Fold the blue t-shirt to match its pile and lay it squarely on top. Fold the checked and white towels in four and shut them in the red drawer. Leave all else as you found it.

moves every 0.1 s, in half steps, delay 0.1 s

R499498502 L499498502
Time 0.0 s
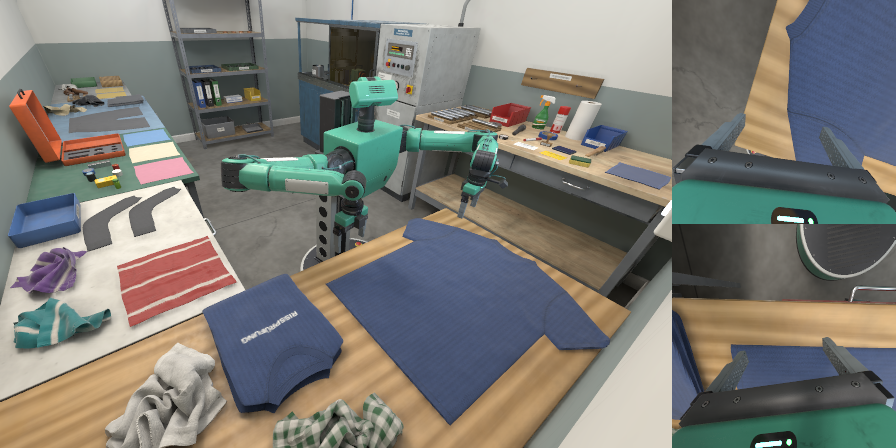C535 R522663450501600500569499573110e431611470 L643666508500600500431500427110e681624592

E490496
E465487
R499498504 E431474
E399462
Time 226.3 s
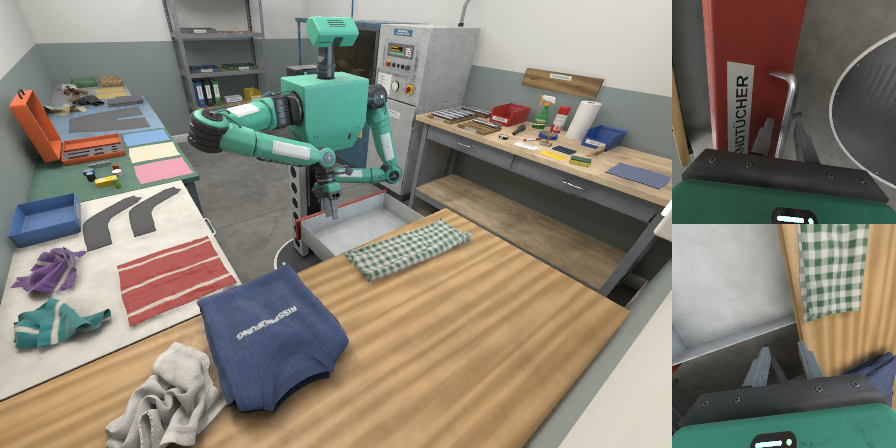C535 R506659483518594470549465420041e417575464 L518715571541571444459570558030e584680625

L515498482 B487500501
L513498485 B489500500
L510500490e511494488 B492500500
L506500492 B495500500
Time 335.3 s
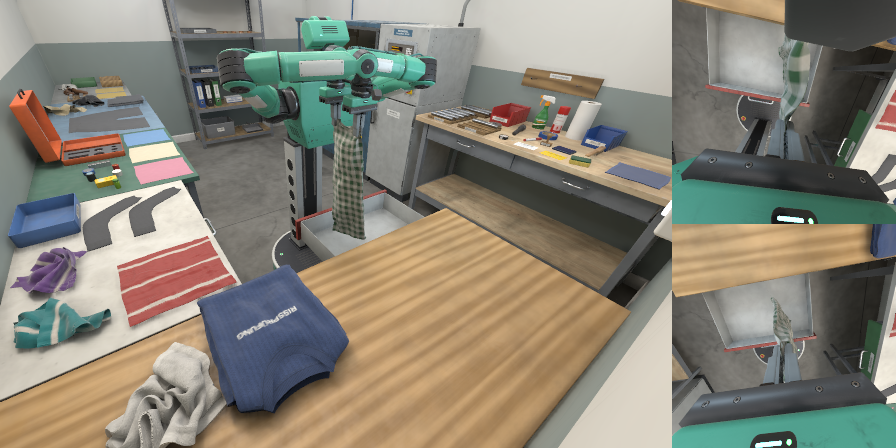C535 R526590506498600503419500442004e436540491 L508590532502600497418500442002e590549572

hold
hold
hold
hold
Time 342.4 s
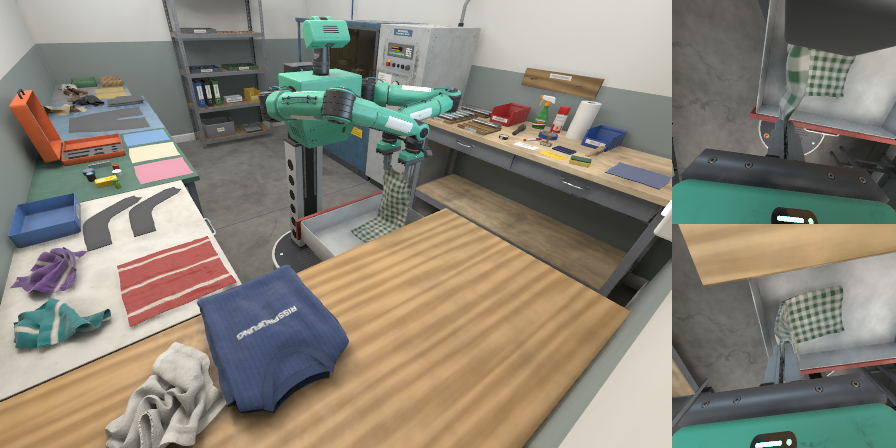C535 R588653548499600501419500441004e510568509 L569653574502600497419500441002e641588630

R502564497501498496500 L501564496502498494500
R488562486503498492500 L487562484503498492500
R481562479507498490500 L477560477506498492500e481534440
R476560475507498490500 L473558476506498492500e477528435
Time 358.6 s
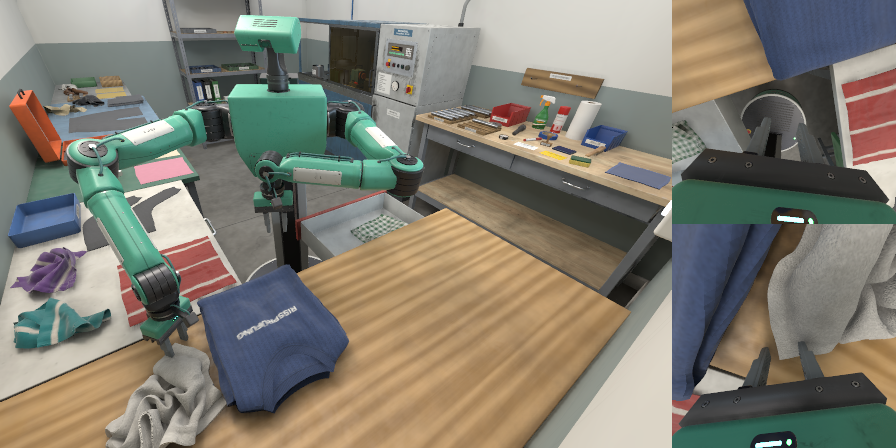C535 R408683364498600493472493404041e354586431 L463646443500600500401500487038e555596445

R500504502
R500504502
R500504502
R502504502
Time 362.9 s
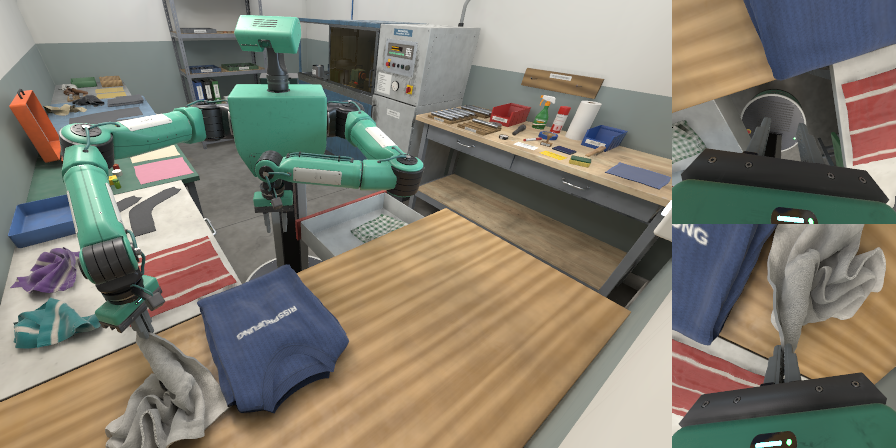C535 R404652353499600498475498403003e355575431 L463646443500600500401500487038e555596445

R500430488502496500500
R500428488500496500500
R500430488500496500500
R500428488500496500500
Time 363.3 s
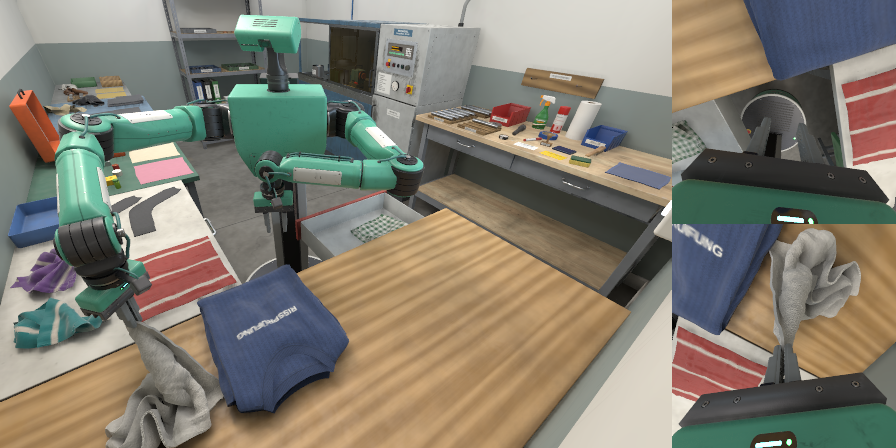C535 R404638350500600499477499403003e357569431 L463646443500600500401500487038e555596445

R500430488502496500500
R500428488502496500500
R500430488502494500500
R502430487
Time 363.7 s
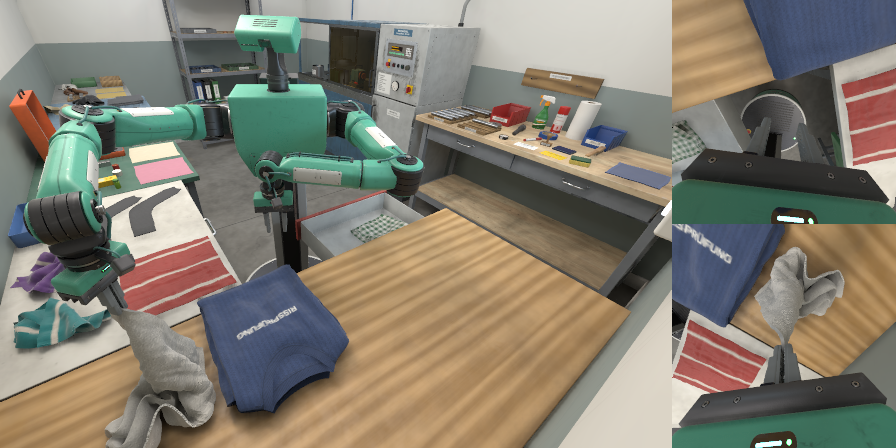C535 R403623346500600500480500402003e361564431 L463646443500600500401500487038e555596445

R502432487500496502500
R500444492
R501458496500498500500
R500476498
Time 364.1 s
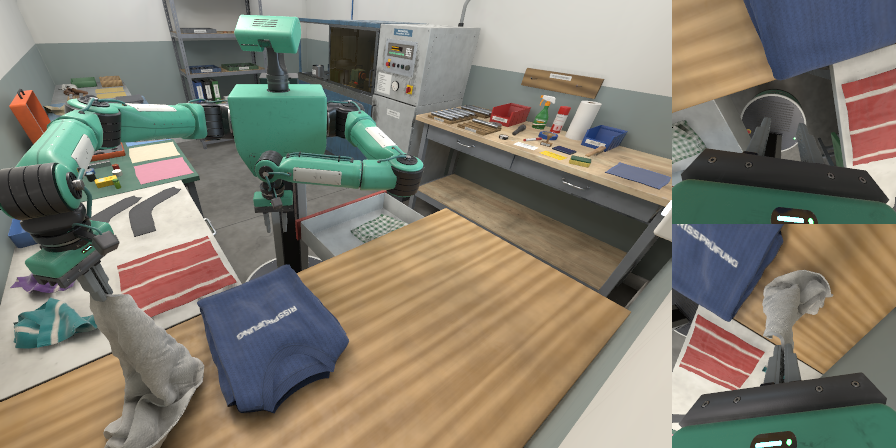C535 R403610343500600500483500401003e367560430 L463646443500600500401500487038e555596445

R500490502
hold
hold
hold
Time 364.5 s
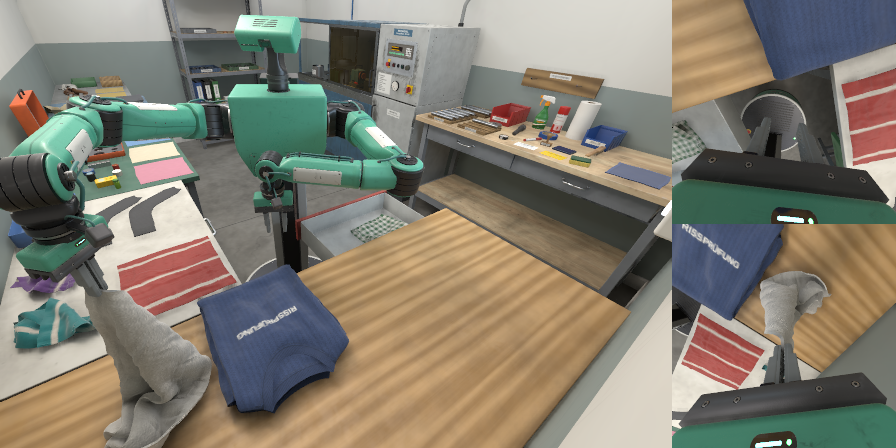C535 R403607343500600500483500401003e368559430 L463646443500600500401500487038e555596445

hold
hold
hold
R503498505
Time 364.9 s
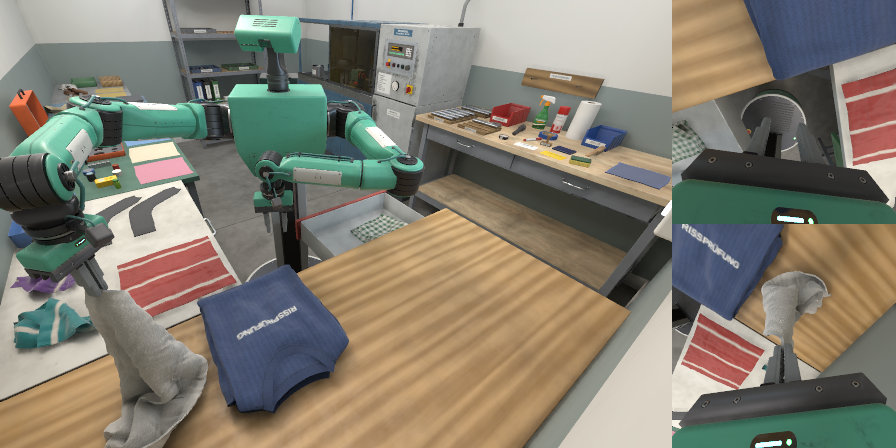C535 R403607343500600500483500401003e368559430 L463646443500600500401500487038e555596445

hold
hold
hold
hold
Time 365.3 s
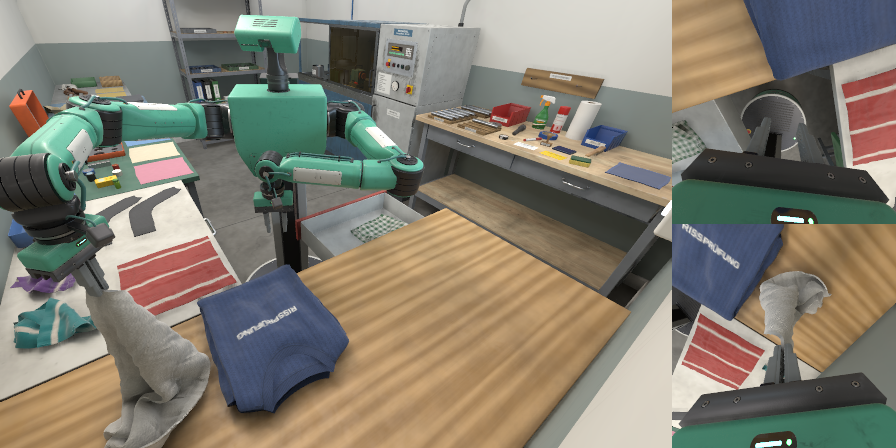C535 R403607343500600500483500401003e367559430 L463646443500600500401500487038e555596445

hold
hold
hold
hold
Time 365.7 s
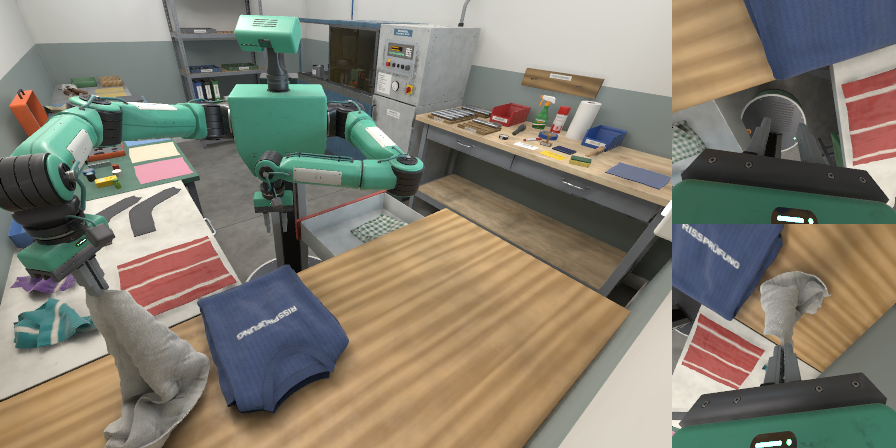C535 R403607343500600500483500401003e367559430 L463646443500600500401500487038e555596445

hold
hold
hold
hold
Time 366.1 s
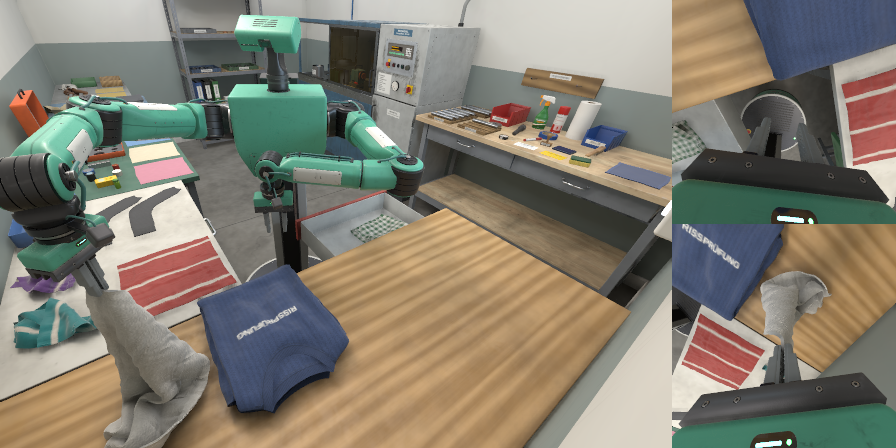C535 R403607343500600500483500401003e367559430 L463646443500600500401500487038e555596445

hold
hold
hold
hold
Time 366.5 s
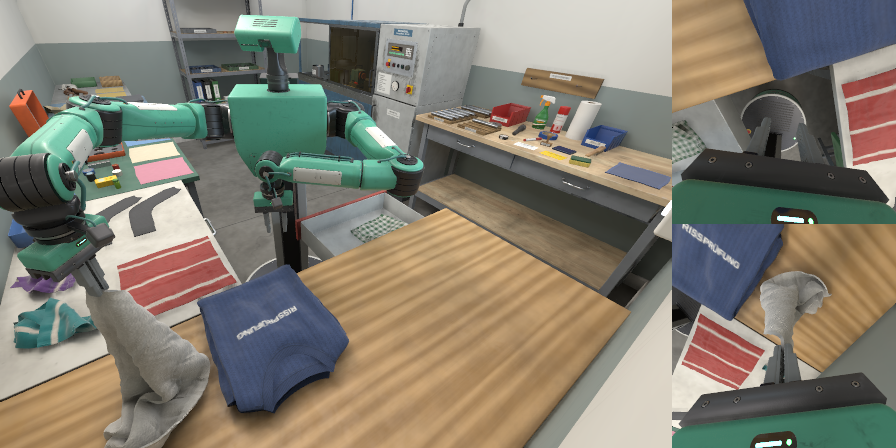C535 R403607343500600500483500401003e367559430 L463646443500600500401500487038e555596445

hold
hold
hold
hold
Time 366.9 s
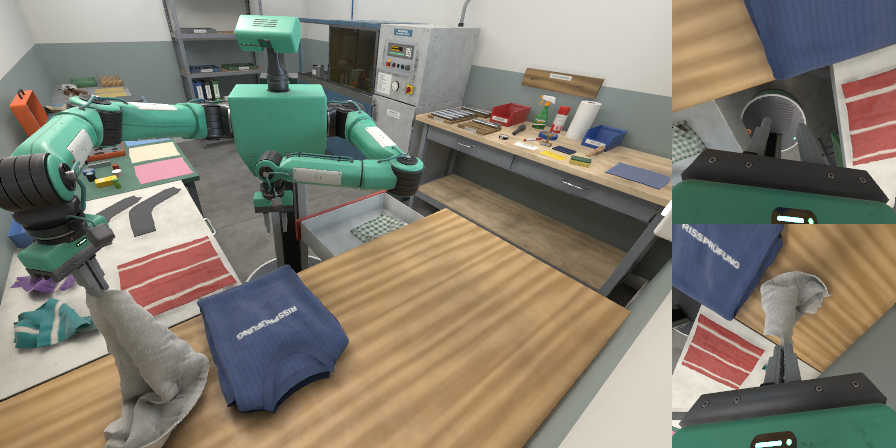C535 R403607343500600500483500401003e367559430 L463646443500600500401500487038e555596445

hold
hold
hold
hold
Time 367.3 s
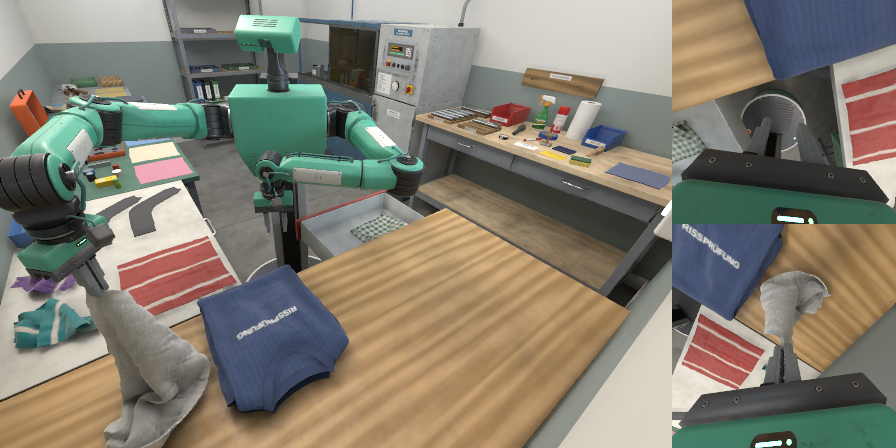C535 R403607343500600500483500401003e367559430 L463646443500600500401500487038e555596445

hold
R501496504
R501492504e513494495 L500494502
R501484504e513486495 L500484502e500488500
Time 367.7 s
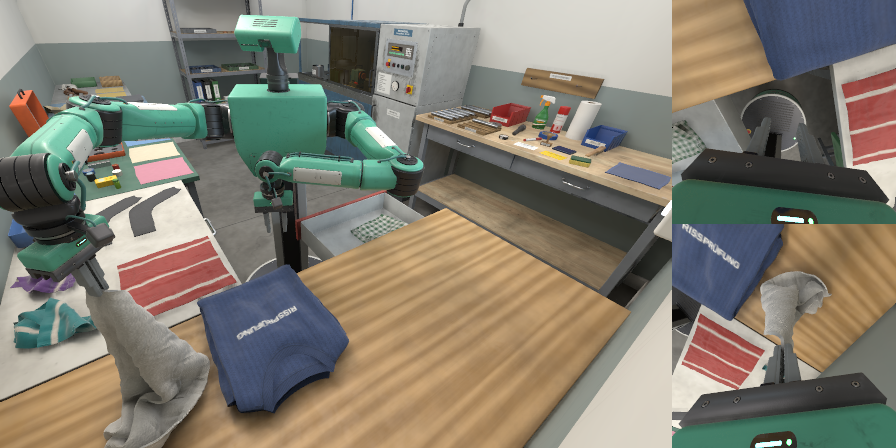C535 R403607343500600500483500401003e367559430 L463646443500600500401500487038e555596445

R503472504e513480495 L501474504e502478500
R501462504e511474494 L503466504e502470502
R501454504e513466495 L502456502e502462502
R501450504e513464495 L502450502e500458500
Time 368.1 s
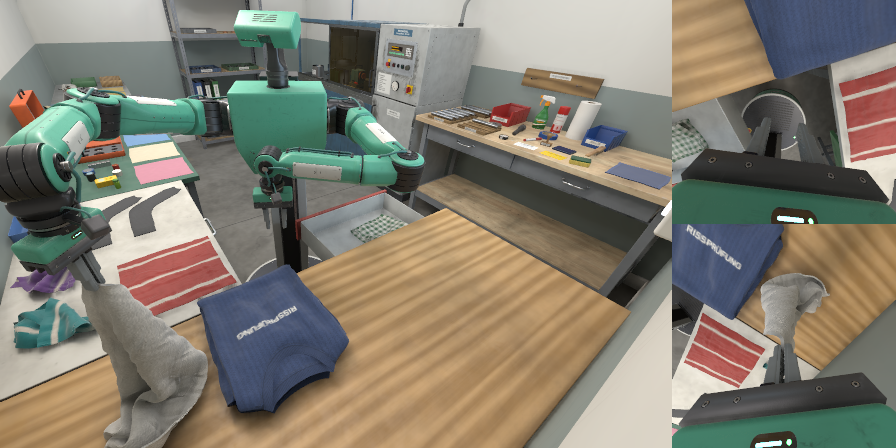C535 R403603343500600500483500401003e368554430 L463642443500600500401500487038e555591445

R503454504e513466495 L500454502e500460500
R503456504e511466494 L501458504e500462500
R501456504e511464494 L501458504e500462500
R501458504e511464496 L500458502e502462502
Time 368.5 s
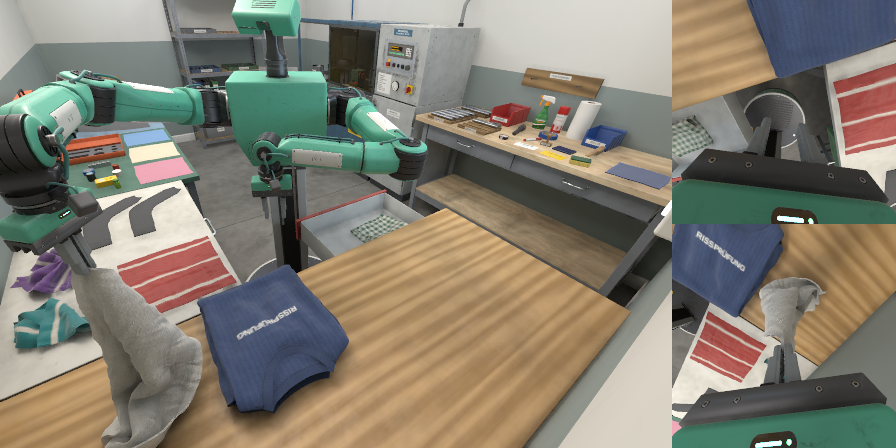C535 R403593343500600500483500401003e368546430 L463632443500600500401500487038e555582444

R501460504e511466496 L500460502e502464500
R503460504e511468494 L503462504e502464502
R501456504e511464494 L503458504e502460502
R501452504e513462495 L502456502e500458500
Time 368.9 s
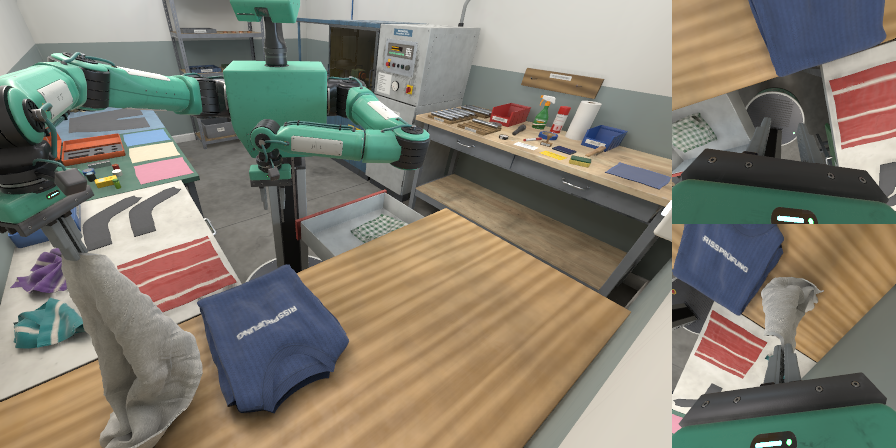C535 R403585343500600500483500401003e368537430 L463624443500600500401500487038e555574444

R501458504e513466495 L500460502e500462500
R503460504e513470493 L501460504e500466500
R503460504e511468494 L501460504e500464502
R501454504e511462494 L500456502e502460502
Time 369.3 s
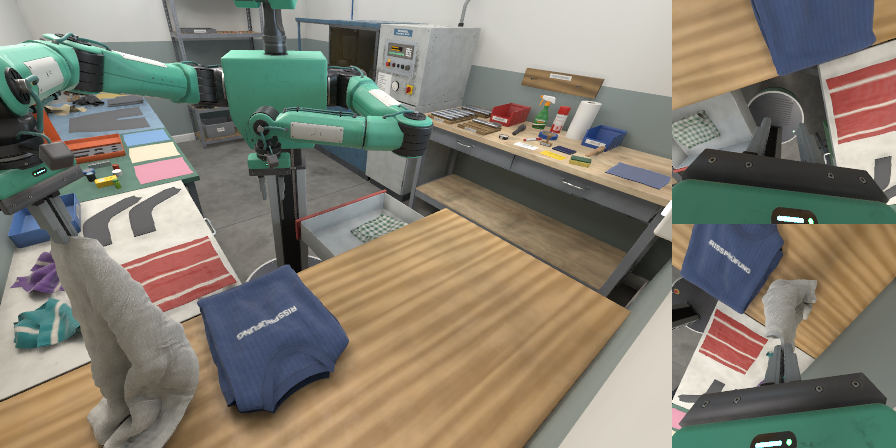C535 R403577343500600500483500401003e368529430 L463616443500600500401500487038e555566444

R501452506e511460496 L502454502e502456500
R501458506e511466496 L503460504e502462502
R503462505e513470493 L503464504e502466502
R503462504e513470493 L501464504e500468500
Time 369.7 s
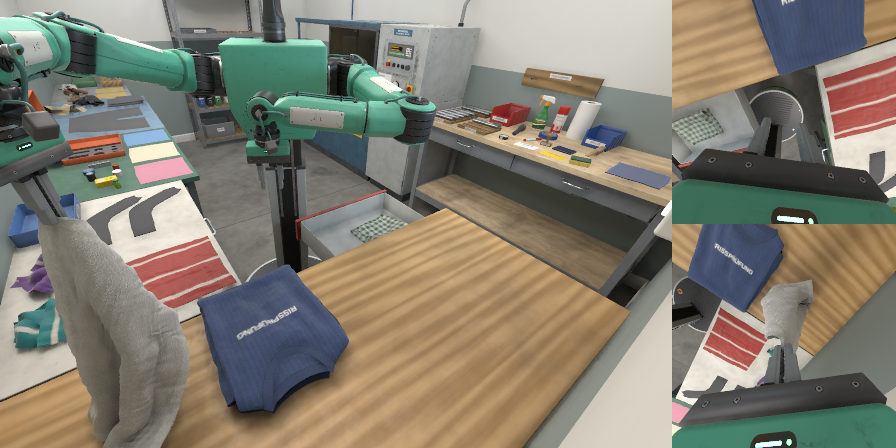C535 R403568343500600500483500401003e368520430 L463607443500600500401500487038e555557444

R503458504e513468493 L500460502e500464500
R501458504e511468494 L500458502e500462500
R501458504e511466494 L500460502e502462502
R501454506e513462493 L501454504e502458502
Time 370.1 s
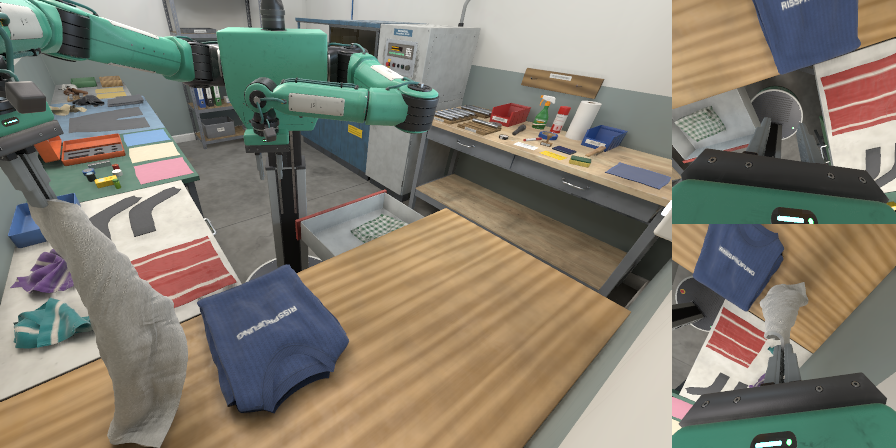C535 R403560343500600500483500401003e368512430 L463599443500600500401500487038e555549444

R501454506e513462495 L503456504e502460502
R501460504e513468493 L503462504e502464502
R503462504e513468493 L503464504e502464502
R503466504e511468494 L500466502e500464502
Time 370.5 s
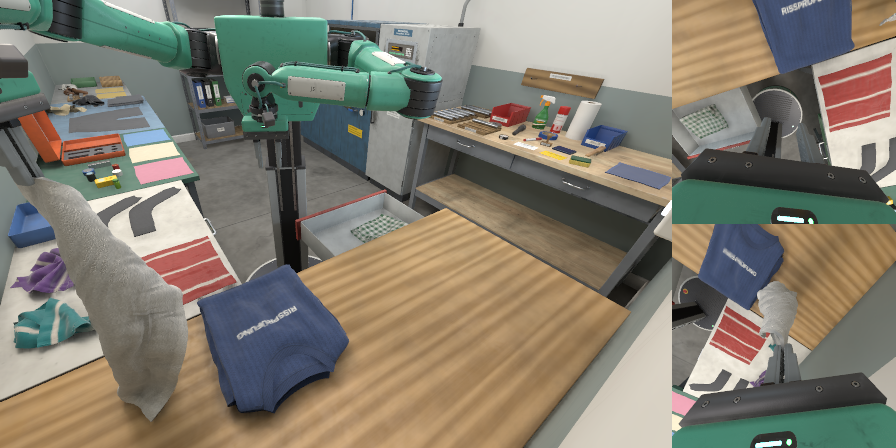C535 R403552343500600500483500401003e368504430 L463591443500600500401500487038e555541444

R503472505e511474494 L500474502e500472502
R501482506e511488494 L501484504e503484504
L503492504
hold
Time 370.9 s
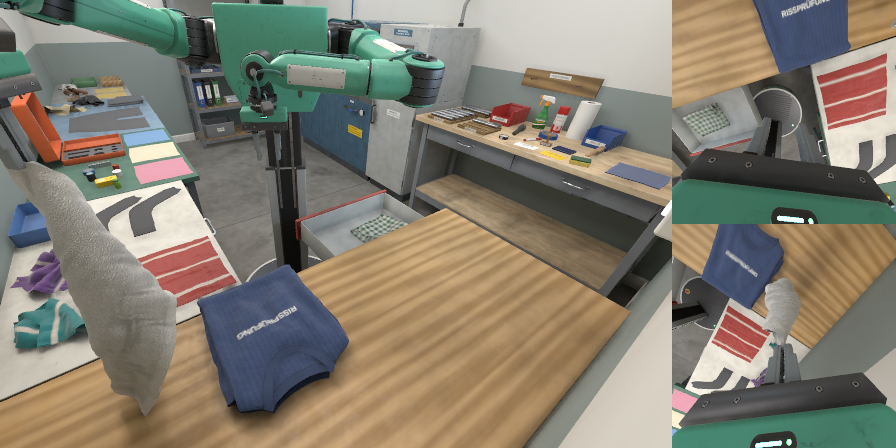C535 R403547343500600500483500401003e367497430 L463586443500600500401500487038e555535445

hold
hold
hold
hold
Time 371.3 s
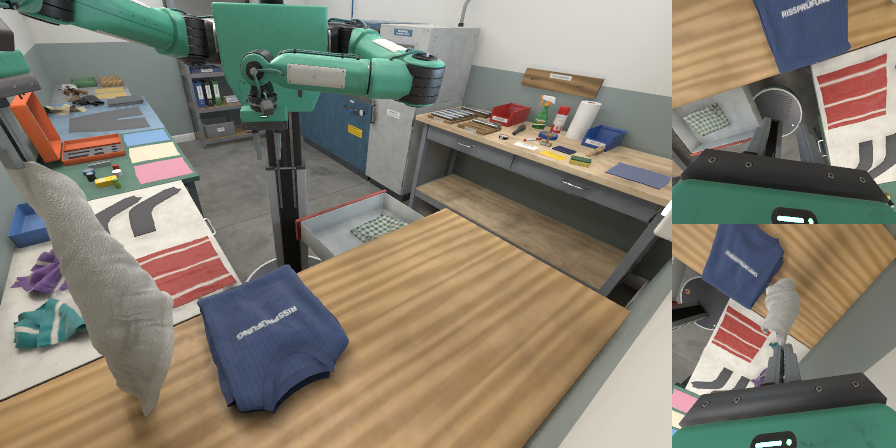C535 R403547343500600500483500401003e367498430 L463586443500600500401500487038e555535445

hold
hold
hold
hold
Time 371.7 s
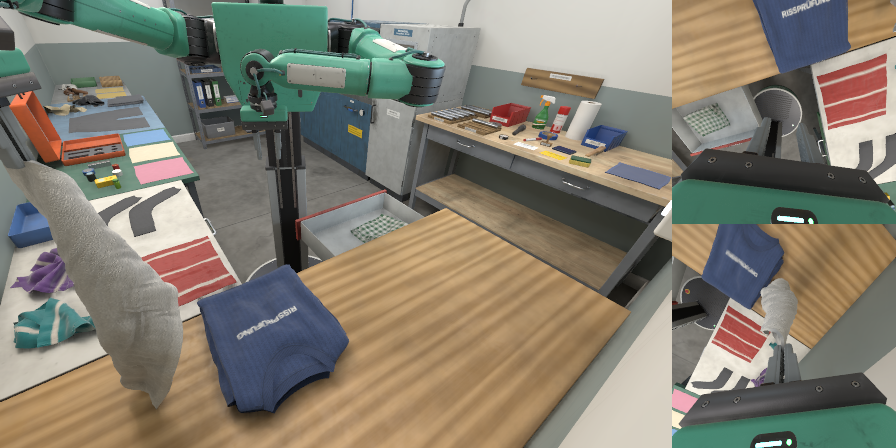C535 R403546343500600500483500401003e367497430 L463586443500600500401500487038e555535445

hold
hold
hold
hold
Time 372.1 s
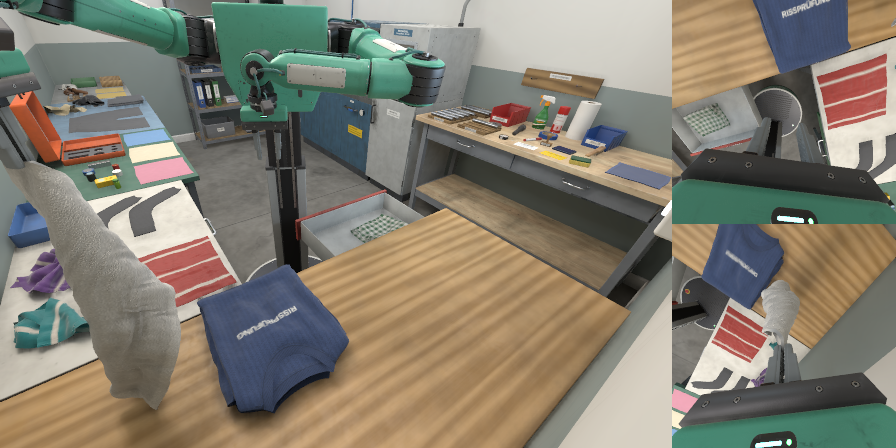C535 R403547343500600500483500401003e367497430 L463586443500600500401500487038e555535445

hold
hold
hold
hold
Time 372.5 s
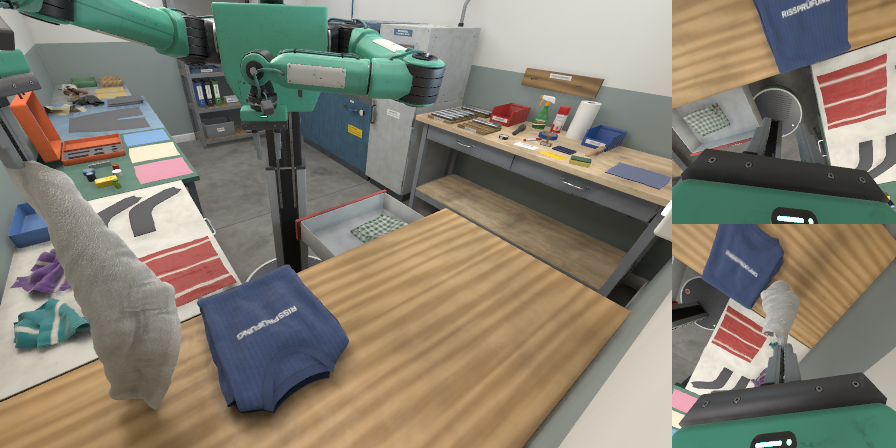C535 R403546343500600500483500401003e367497430 L463585443500600500401500487038e555535445

hold
hold
hold
hold
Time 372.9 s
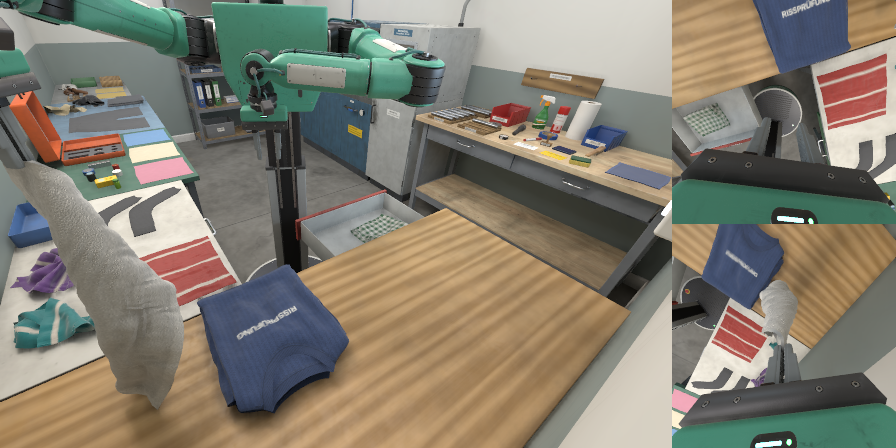C535 R403546343500600500483500401003e367497430 L463585443500600500401500487038e555535445

hold
hold
hold
hold
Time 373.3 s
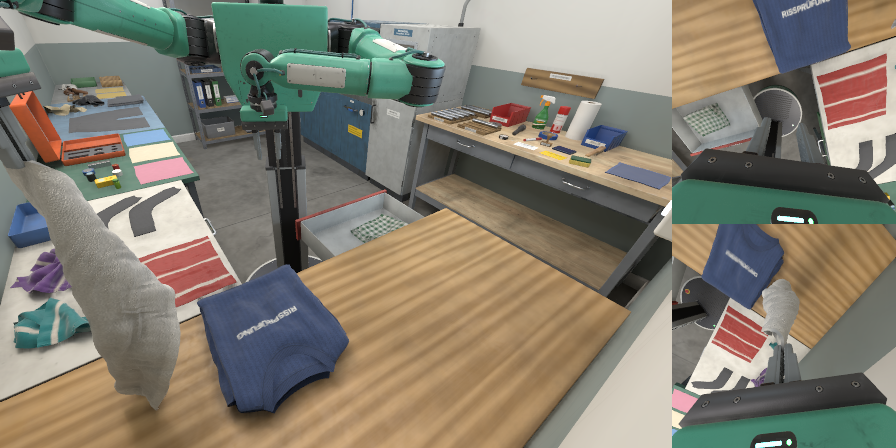C535 R403546343500600500483500401003e367497430 L463585443500600500401500487038e555535445

hold
hold
hold
hold
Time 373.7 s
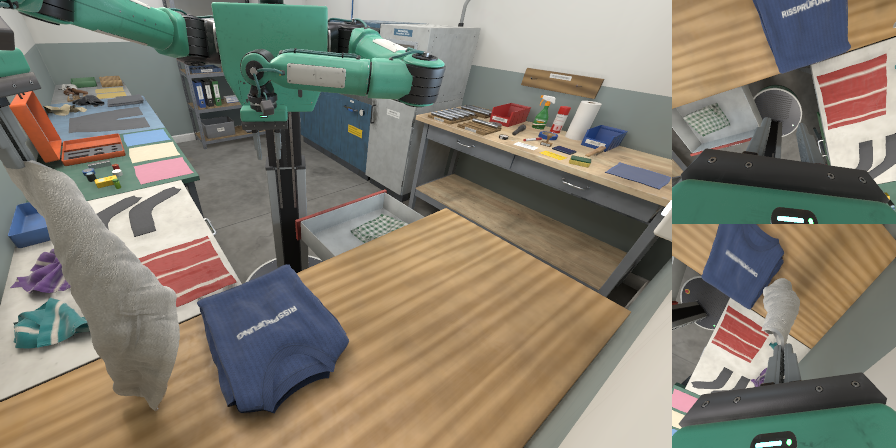C535 R403546343500600500483500401003e367497430 L463585443500600500401500487038e555535445

hold
hold
hold
hold
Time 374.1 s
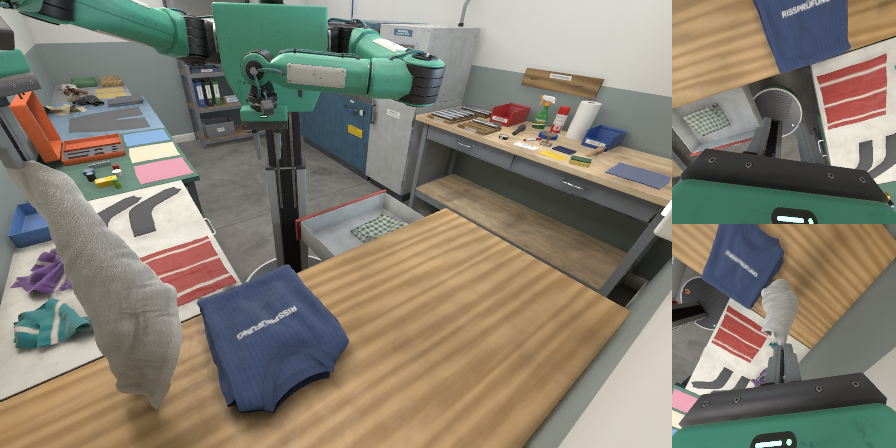C535 R403546343500600500483500401003e367497430 L463585443500600500401500487038e555535445

hold
hold
hold
hold
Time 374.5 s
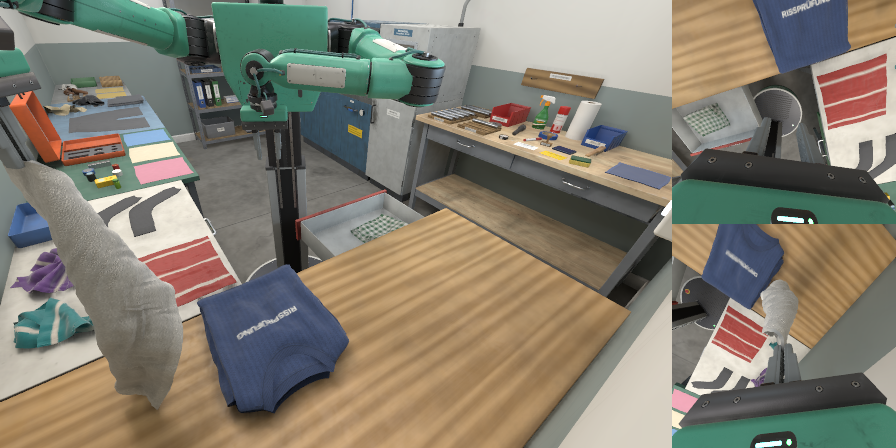C535 R403546343500600500483500401003e367497430 L463585443500600500401500487038e555535445

hold
hold
hold
hold
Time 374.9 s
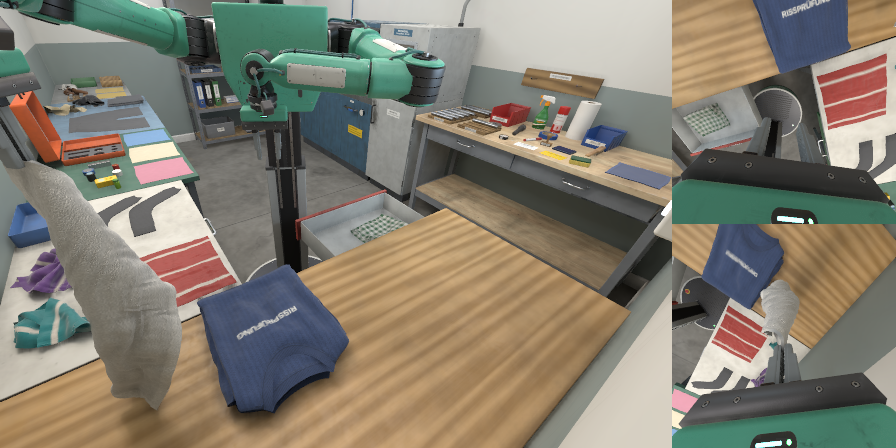C535 R403546343500600500483500401003e367497430 L463585443500600500401500487038e555535445

hold
hold
hold
hold
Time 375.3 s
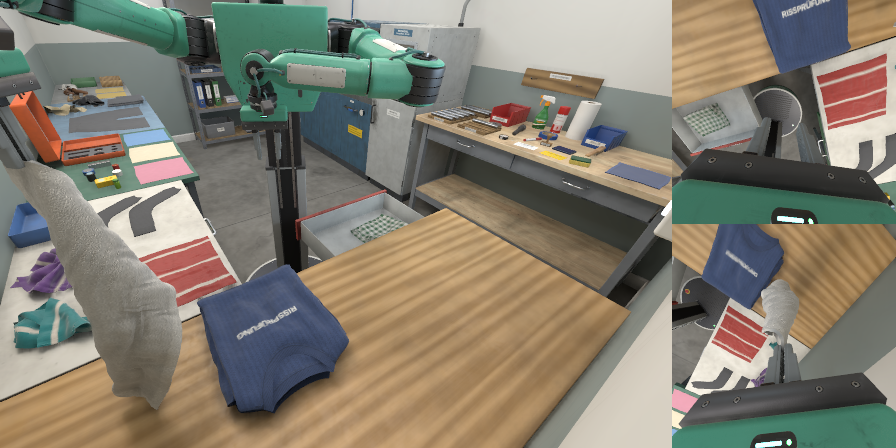C535 R403546343500600500483500401003e367497430 L463585443500600500401500487038e555535445

hold
hold
hold
hold
R503484505500506500500 L511496502500506500500
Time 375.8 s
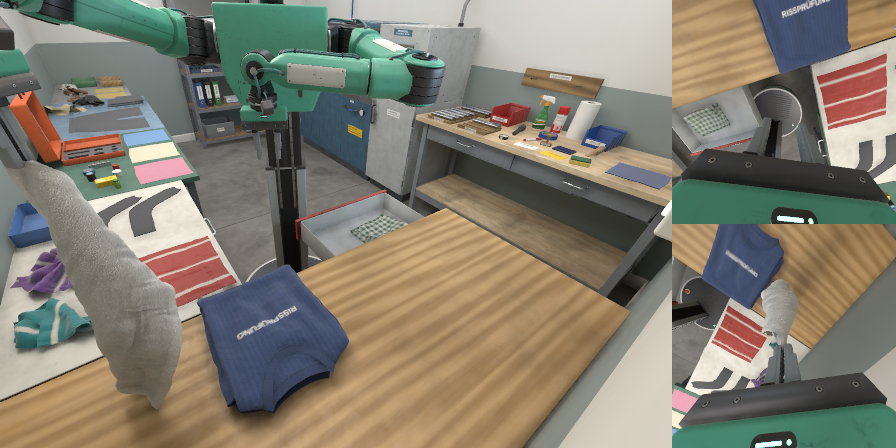C535 R403546343500600500483500401003e367497430 L463585443500600500401500487038e555535445

R504466509500514500500 L521494502500512500500
R507446513500524500500 L535490503500518500500
R509434516500532502500 L546488505500524500500
R510428518500536502500 L550486504500528500500
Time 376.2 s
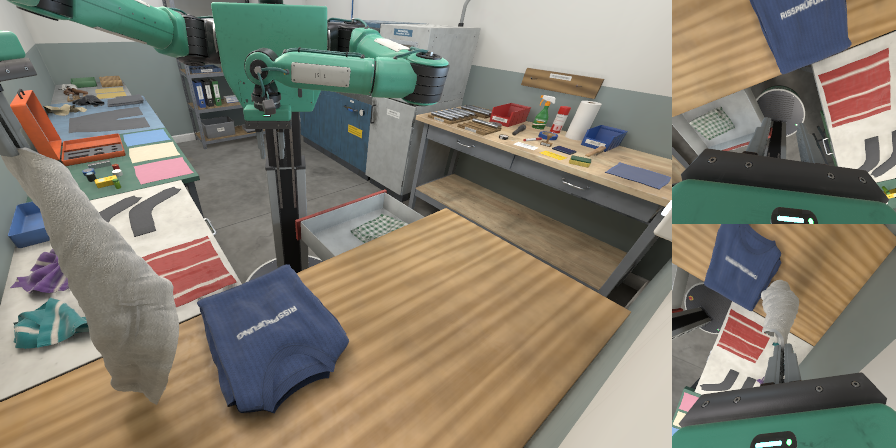C535 R403541344500600500474500403003e368495431 L467585443500600500400500495038e559534446

R510428518500536500500 L547488503500528502500
R508436521500536500500 L545488501500526502500
R509444525498536500500 L541488502498526500500
R509462535498536500500 L535490501495524503500
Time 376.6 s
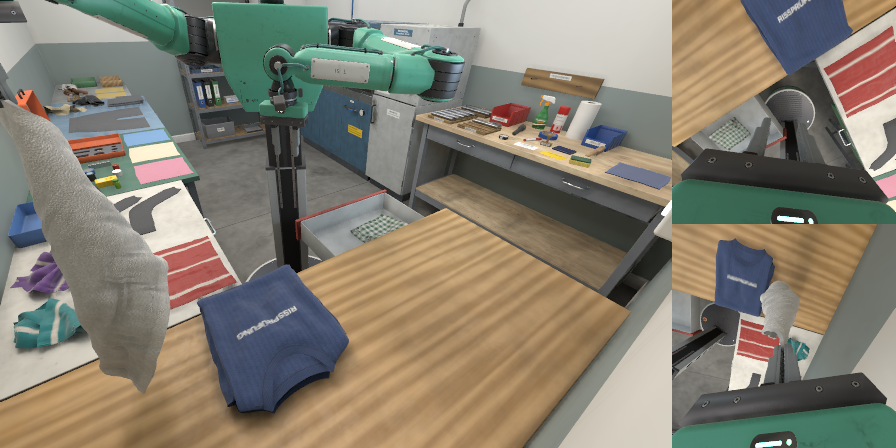C535 R405527347500600500450501413003e370488432 L477582443499600500401499514038e568533451

R511478545500536500500 L529490500489522506500
R514488550500536500500 L524492499485520509500
R517492552500536500500 L522490498484520509500
R517492552500536500500 L520492498484520509500
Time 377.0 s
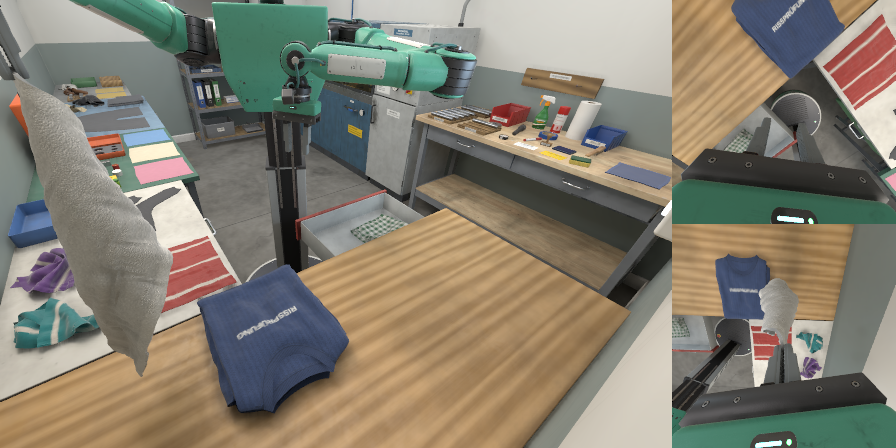C535 R407522355500600500430500429003e364484436 L483580442495600493405497531038e577532456

R514494550500536500500e481482516 L520492500484520509500
R514492550500536500500 L520492500485520509500
R515492552500536500500 L518492498486520511500
R515492552500536500500 L518492498484520511500
